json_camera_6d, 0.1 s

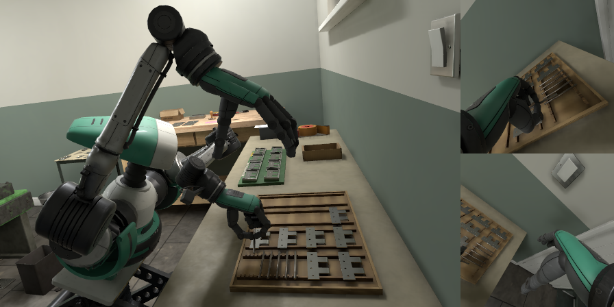R 36 -7 534, 12 96 25, 98 -7 -19, 96, tips 15 -12 123, 21 106 124, 4 106 125, -13 107 122, -28 104 102. L 59 204 792, 31 93 19, -93 26 26, 0, tips 18 -40 106, 19 -55 108, 7 -44 68, -10 -40 61, -21 -40 55. Base. Camera 1304, -13 -96 -25
{"right": {"position": [0.036, -0.007, 0.534], "rotation": [0.165, -0.269, 0.949, 0.979, -0.069, -0.190], "gripper": 0.096, "thumb": [0.015, -0.012, 0.123], "index": [0.021, 0.106, 0.124], "middle": [0.004, 0.106, 0.125], "ring": [-0.013, 0.107, 0.122], "little": [-0.028, 0.104, 0.102]}, "left": {"position": [0.059, 0.204, 0.792], "rotation": [-0.196, 0.261, -0.945, -0.929, 0.258, 0.264], "gripper": 0.000, "thumb": [0.018, -0.040, 0.106], "index": [0.019, -0.055, 0.108], "middle": [0.007, -0.044, 0.068], "ring": [-0.010, -0.040, 0.061], "little": [-0.021, -0.040, 0.055]}, "base": [0.000, 0.000, 0.000]}

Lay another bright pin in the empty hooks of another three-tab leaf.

{"right": {"position": [0.036, -0.007, 0.535], "rotation": [0.165, -0.268, 0.949, 0.979, -0.070, -0.190], "gripper": 0.096, "thumb": [0.015, -0.012, 0.123], "index": [0.021, 0.106, 0.124], "middle": [0.004, 0.106, 0.125], "ring": [-0.013, 0.107, 0.122], "little": [-0.028, 0.104, 0.102]}, "left": {"position": [0.071, 0.188, 0.843], "rotation": [-0.196, 0.252, -0.948, -0.932, 0.251, 0.260], "gripper": 0.000, "thumb": [0.018, -0.043, 0.105], "index": [0.020, -0.051, 0.106], "middle": [0.007, -0.044, 0.066], "ring": [-0.010, -0.040, 0.059], "little": [-0.021, -0.040, 0.055]}, "base": [0.000, 0.000, 0.000]}
